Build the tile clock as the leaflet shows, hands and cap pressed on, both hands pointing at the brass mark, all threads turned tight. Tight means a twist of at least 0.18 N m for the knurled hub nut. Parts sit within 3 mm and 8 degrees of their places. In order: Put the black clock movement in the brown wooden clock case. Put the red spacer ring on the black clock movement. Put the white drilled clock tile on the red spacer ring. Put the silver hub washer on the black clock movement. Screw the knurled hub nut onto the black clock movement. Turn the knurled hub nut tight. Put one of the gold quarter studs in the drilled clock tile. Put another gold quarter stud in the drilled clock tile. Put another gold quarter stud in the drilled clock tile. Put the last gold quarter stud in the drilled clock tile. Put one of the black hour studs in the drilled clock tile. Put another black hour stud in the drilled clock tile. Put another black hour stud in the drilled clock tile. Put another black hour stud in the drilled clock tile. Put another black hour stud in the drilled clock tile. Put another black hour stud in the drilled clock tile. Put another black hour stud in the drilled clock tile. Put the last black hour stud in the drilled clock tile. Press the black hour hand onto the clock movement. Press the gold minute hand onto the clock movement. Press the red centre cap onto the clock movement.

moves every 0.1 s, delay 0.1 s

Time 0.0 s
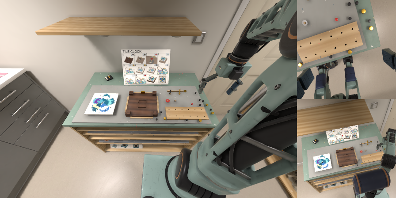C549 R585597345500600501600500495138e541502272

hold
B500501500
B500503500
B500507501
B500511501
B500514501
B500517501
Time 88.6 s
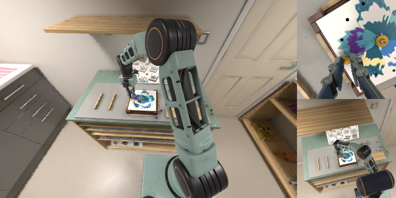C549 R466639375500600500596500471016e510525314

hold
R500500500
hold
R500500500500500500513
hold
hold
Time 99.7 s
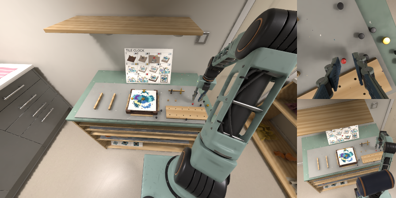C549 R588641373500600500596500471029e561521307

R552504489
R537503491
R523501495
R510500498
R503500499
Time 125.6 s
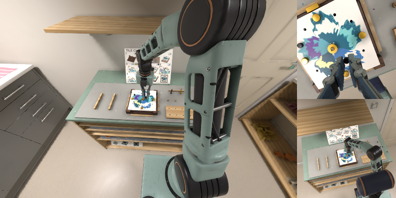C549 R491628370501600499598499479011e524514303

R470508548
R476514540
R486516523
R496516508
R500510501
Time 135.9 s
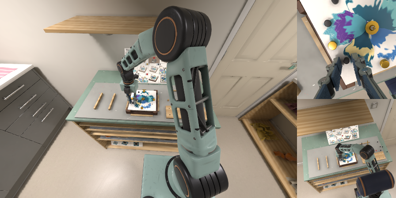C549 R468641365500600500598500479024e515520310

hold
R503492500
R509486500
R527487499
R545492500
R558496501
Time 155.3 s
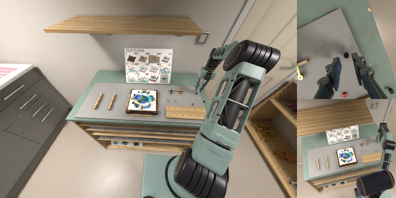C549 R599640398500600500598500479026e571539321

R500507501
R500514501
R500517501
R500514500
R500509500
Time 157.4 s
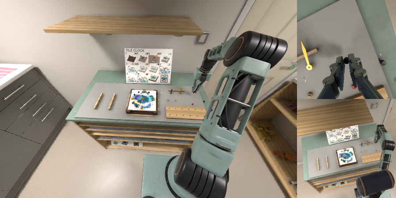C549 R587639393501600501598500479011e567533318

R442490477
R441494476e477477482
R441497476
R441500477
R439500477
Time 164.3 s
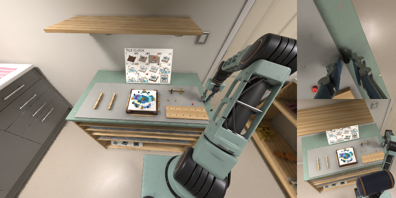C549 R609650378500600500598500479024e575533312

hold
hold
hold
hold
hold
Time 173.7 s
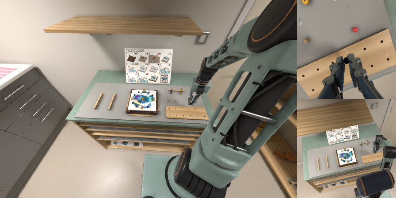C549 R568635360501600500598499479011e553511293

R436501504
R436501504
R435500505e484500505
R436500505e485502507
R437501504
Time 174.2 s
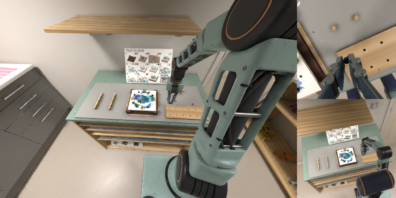C549 R536635362501600500598499479011e542509295

R439501504
R446501504
R462500503
R477500501
R490500501
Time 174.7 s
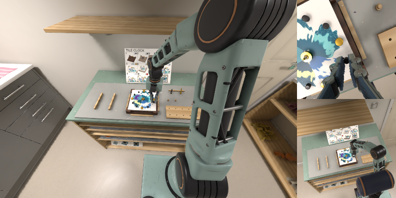C549 R506636363501600500598499479011e532512300

hold
R500500500
hold
hold
R500503500
R500505499
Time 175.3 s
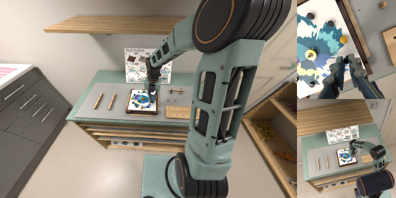C549 R504636364500600500598500479011e531512300

R501507499
R501507500
R500508500
R500508500
R500506500
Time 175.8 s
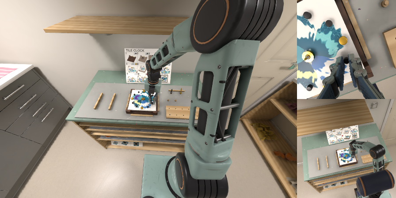C549 R504639363500600500598500479011e531513302

hold
hold
R500501500500500500512
hold
hold
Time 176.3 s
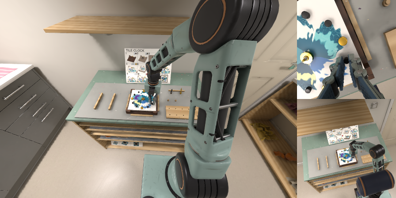C549 R504641363500600500598500479013e531513303

hold
hold
hold
R502492502
R506485506500501499504
R520485517500502500500
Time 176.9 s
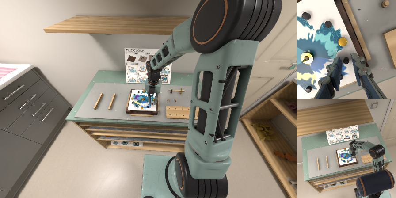C549 R504640363500600500598500479023e531513302

R535491530500502500500
R546496539500503500500
R550498542500503500500
R551500543500503500500
R551501543501504499500
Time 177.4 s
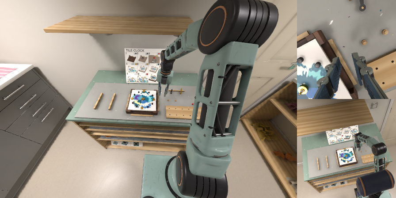C549 R526634383500600500597500474027e538517308

R547506540501504499500
R540511534
R524516521501501500500
R508517507e507510509
R500511500e503503503
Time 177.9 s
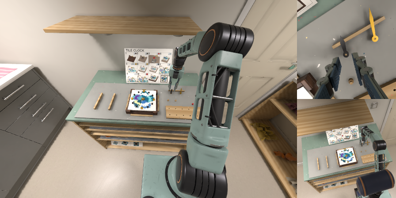C549 R545640399500600499595500469027e547529321

hold
R499500500
hold
R500501500
R500507500
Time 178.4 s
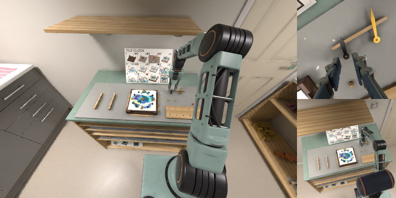C549 R545642399500600500595500469027e548530322

R499513501
R499515501
R500514501
R500509500
hold
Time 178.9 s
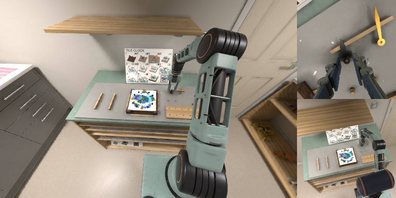C549 R545648400500600500595500469027e548532324

hold
R500499500500500500480
hold
hold
hold
hold
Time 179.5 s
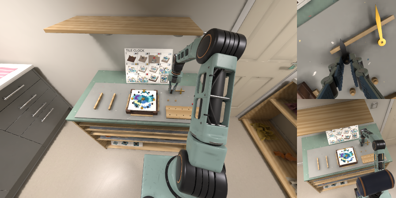C549 R545649400500600500595500469014e548533325

hold
hold
hold
R500493500
R497485499
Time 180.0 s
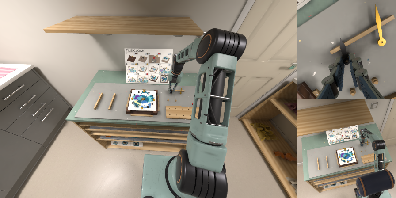C549 R545648399500600500595500469013e548533325

R484480493500498500500
R468481486500496500500
R454483481500494499500
R447486478499493499500
R443488477499493500500
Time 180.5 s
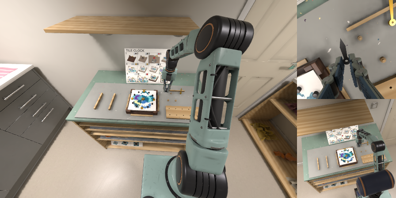C549 R530639393501600501597500476013e542525318

R443488477499493501500
R444488477499493501500
R445488477500493500500e484492489
R448489479500494500500e485494491
R455490482499495501500
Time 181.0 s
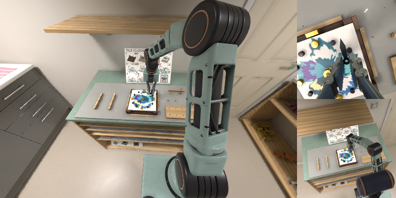C549 R499632380501600501599499489013e531519311

R467493487499496501500
R480496492500497500500
R491498496
hold
hold
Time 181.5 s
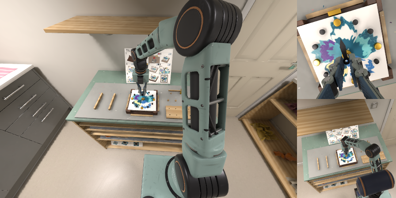C549 R486629375501600501600499494013e525517308

hold
hold
R500506500500498500500
R500511499500497500500
R500511499
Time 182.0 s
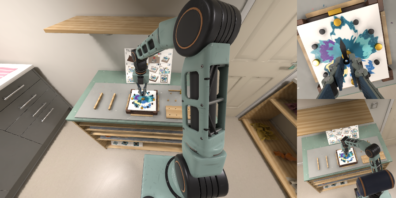C549 R486631375501600500600499496013e525517309

R500507500
R500508500
R501510500
R500508500
R500504500
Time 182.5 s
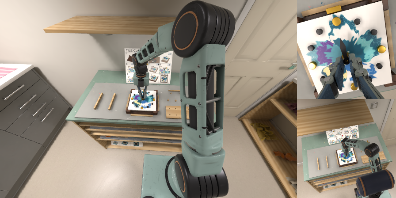C549 R487636374501600500600499497013e525519311

R500503500
R500503500
R500502500
R500501500
hold
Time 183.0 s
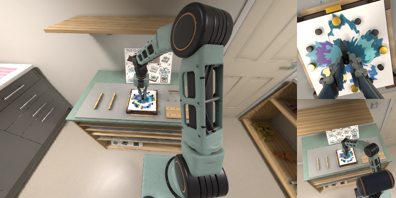C549 R487638374501600500600499497013e525520312

hold
R500504500
R500508500
R500509500
R500511500
hold
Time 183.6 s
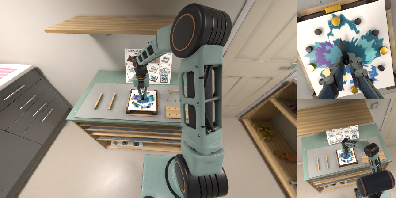C549 R486639375501600501600500497013e524520313

hold
R500506500
R500503500
R500500500
R500499500
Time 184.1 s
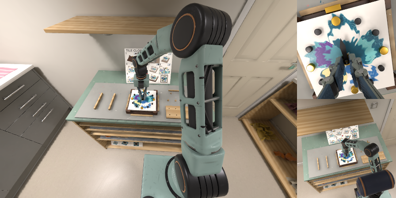C549 R487638375501600501600499497013e524520312

hold
R500498500
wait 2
R500499500500500500513
R500500500
hold
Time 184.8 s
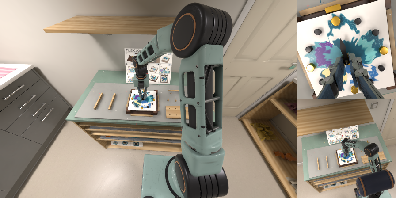C549 R487638374500600501600500497016e525520312

hold
hold
hold
R500492500
R503483501
R517476502500502500500
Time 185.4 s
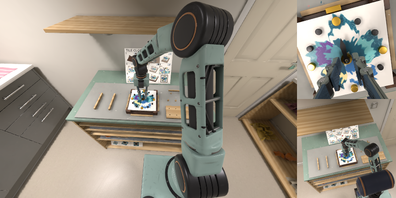C549 R487637374501600500600499497027e525519311

R535476503500504500500
R552484504500506500500
R562495505499507500500
R566500506499507500500
R566500506500507500500
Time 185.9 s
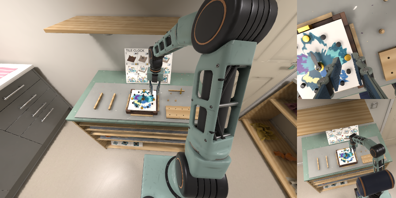C549 R511628377500600500599500487027e533514305

R566500505500507500500
R567501506499507500500
R565502506499507500500
R564506506500507499500
R551522507500506499500e523513513
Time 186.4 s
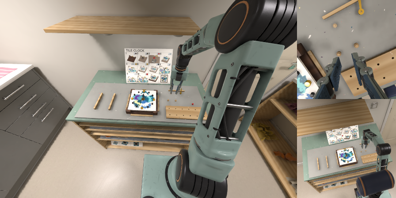C549 R547629380499600500597500474027e545515304

R536538511500504499500
R524534527
R518519541
R512508537
R507502524
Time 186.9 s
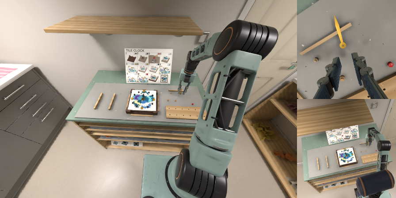C549 R564642394500600499595500470027e555527317

R502499511
hold
R500500501
hold
R500501500
R500506500
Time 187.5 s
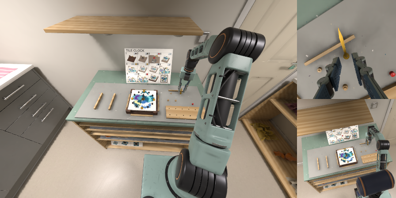C549 R565642398500600500595500470027e556532321

R500512501
R500516502
R500515501
R500508500501500501500
R500503500
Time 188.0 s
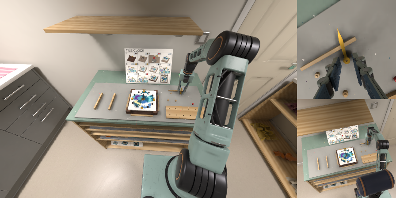C549 R565648399500600500595499470027e556534323

hold
R500500500
R500500500500500500481
hold
R500500500
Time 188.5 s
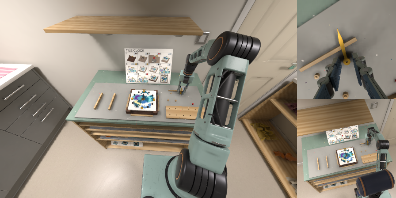C549 R565649399500600501595501470024e557534323

hold
hold
hold
hold
hold
R500492500
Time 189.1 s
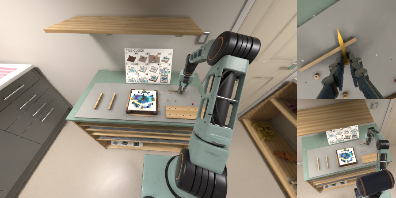C549 R565649399500600500595501470014e557534323

R497484499
R481480494500499500500
R462482489500497500500
R448485485500495499500
R441488483499494499500
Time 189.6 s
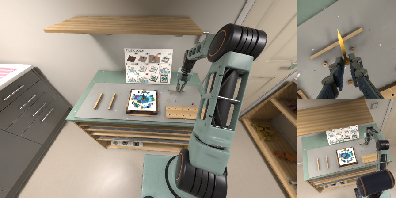C549 R557641396499600501596501472014e552528319

R439490482499494500500
R439491482499494501500
R438490482500494501500
R438490482500494501500
R438490482499494501500
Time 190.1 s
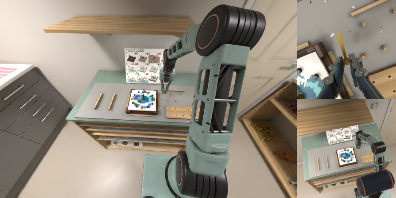C549 R528636387500600501598500481014e538520312

R439490482499494500500
R443491484500495500500e483497495
R450492485500495501500
R464494489
R477497494500498501500
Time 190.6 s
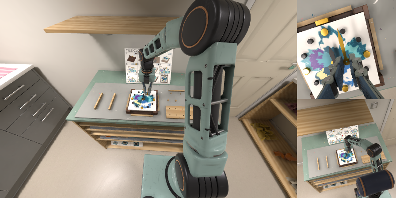C549 R495631377500600501600500492014e528517308

R489499497
hold
hold
hold
R501506501500499500500
